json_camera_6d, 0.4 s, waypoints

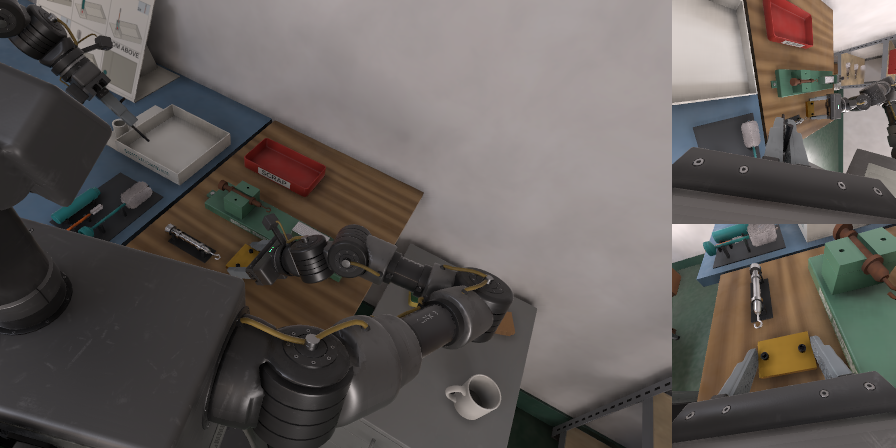R -202 77 905, -76 5 64, 47 -63 61, 72. L -440 -224 866, 57 64 52, 57 15 -81, 5. Base. Camera 790, 16 -63 -76
{"right": {"position": [-0.202, 0.077, 0.905], "rotation": [-0.439, -0.774, -0.456, 0.474, -0.631, 0.615], "gripper": 0.072}, "left": {"position": [-0.440, -0.224, 0.866], "rotation": [0.597, -0.754, 0.275, 0.566, 0.152, -0.810], "gripper": 0.005}, "base": [0.000, 0.000, 0.000]}

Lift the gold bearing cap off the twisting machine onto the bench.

{"right": {"position": [-0.203, 0.079, 0.907], "rotation": [-0.438, -0.772, -0.462, 0.475, -0.634, 0.611], "gripper": 0.092}, "left": {"position": [-0.440, -0.223, 0.865], "rotation": [0.597, -0.754, 0.274, 0.565, 0.153, -0.811], "gripper": 0.000}, "base": [0.000, 0.000, 0.000]}
